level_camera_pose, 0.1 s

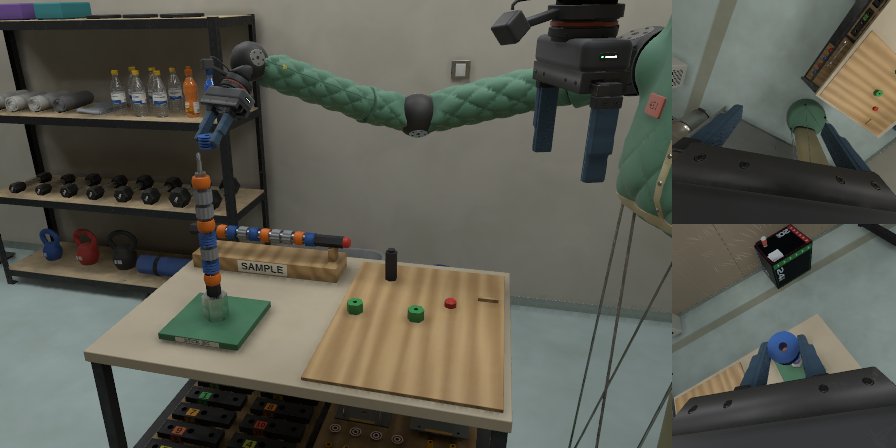R -285 273 1199, -41 71 -58, -82 0 58, 37. L 245 160 589, 0 100 0, -7 0 100, 110. Base. Camera 1503, -1 37 93, 100 2 0
R429568550459571442418500558037 L561540397500600500493500600110 B500500500

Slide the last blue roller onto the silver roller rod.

R426568545459571442418500558026
